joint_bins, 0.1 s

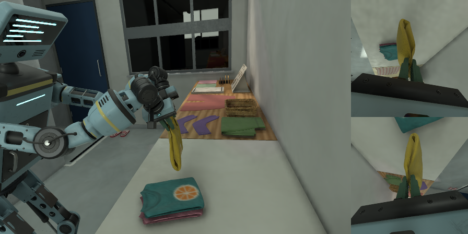R joints 93 0 -23 52 -133 90 -69, 704 -47 256, 29 51 -81, -94 0 -34, 8. L joints 91 4 -20 54 -131 93 -73, 704 91 257, 29 -53 -80, 94 -1 34, 7. Torso joints 446. Base. Camera 786 -833 556, -7 95 -31, 100 5 -7

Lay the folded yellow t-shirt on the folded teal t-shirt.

129 127 128 127 128 128 128 15 128 128 128 127 128 128 127 14 128 130 114 130
